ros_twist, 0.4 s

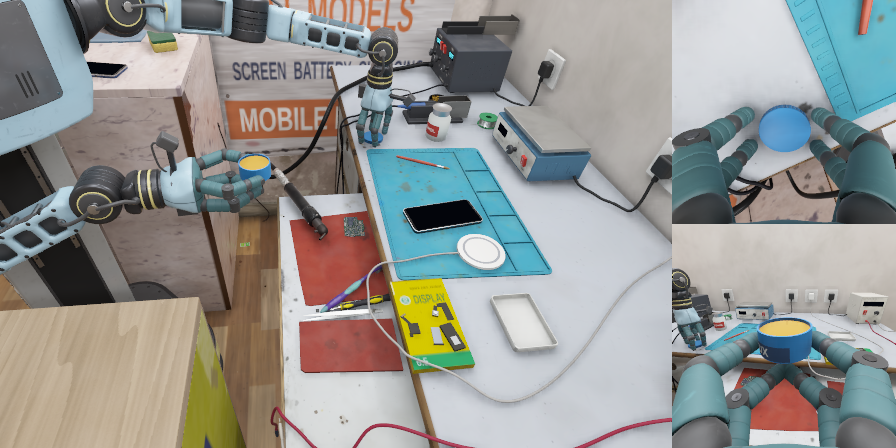R 425 210 249, 61 79 -2, 79 -61 0, 39, tips 18 -26 130, 19 29 131, -19 5 130, -19 -4 130. L 350 681 94, 0 0 -100, 22 -97 0, 53, tips 18 33 131, 19 -36 131, -19 -35 131, -19 35 131. Camera 835 -124 637, -43 59 -68, 78 62 4

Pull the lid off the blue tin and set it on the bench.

right_twist: {linear: {x: 0.000, y: 0.000, z: 0.000}, angular: {x: 0.00, y: 0.00, z: 0.00}}
right_gripper: {position: 0.024}
right_thumb: {thumb_x: 0.000, thumb_y: 0.000, thumb_z: 0.000}
right_index: {index_x: 0.000, index_y: 0.000, index_z: 0.000}
right_middle: {middle_x: 0.000, middle_y: 0.000, middle_z: 0.000}
right_ring: {ring_x: 0.000, ring_y: 0.000, ring_z: 0.000}
left_twist: {linear: {x: 0.000, y: 0.001, z: 0.023}, angular: {x: 0.00, y: 0.00, z: 0.00}}
left_gripper: {position: 0.032}
left_thumb: {thumb_x: 0.000, thumb_y: -0.009, thumb_z: 0.000}
left_index: {index_x: 0.000, index_y: 0.007, index_z: 0.001}
left_middle: {middle_x: 0.000, middle_y: 0.008, middle_z: 0.001}
left_ring: {ring_x: 0.000, ring_y: -0.008, ring_z: 0.001}
